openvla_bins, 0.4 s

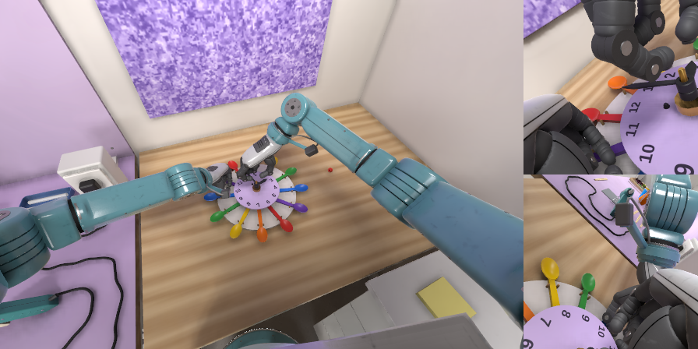R -17 12 635, -5 65 76, -94 22 -25, 9, tips 18 29 107, 18 64 108, 6 44 74. L -101 45 703, 23 59 78, -12 81 -57, 0, tips 17 -37 106, 19 -56 108, 7 -44 74. Base. Head -9 51. Camera 579, 0 -63 -77

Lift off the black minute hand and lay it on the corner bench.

127 141 144 129 127 127 27 128 128 128 128 128 128 128 128 128 128 128 128 128 128 128 24 128 128 128 128 128 128 128 128 128 128 128 128 128 128
